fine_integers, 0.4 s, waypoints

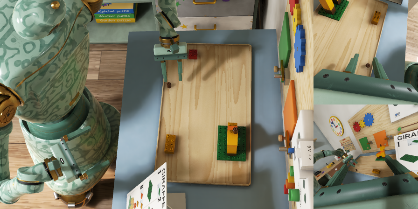R 442 -178 979, 48 88 -7, 86 -48 -17, 110. L 448 224 798, 33 -50 -81, -84 -54 -1, 41. Base. Camera 1046 -554 2356, -33 37 -87, 84 53 -10
44225,-17829,97861,-16665,-8113,-14067,11000,44778,22438,79766,23977,-13167,7942,4140,0,0,0

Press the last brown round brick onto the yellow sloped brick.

44273,-17843,97831,-16672,-8110,-14073,11000,42042,23404,78038,24049,-13027,7853,4140,-2,-2,1
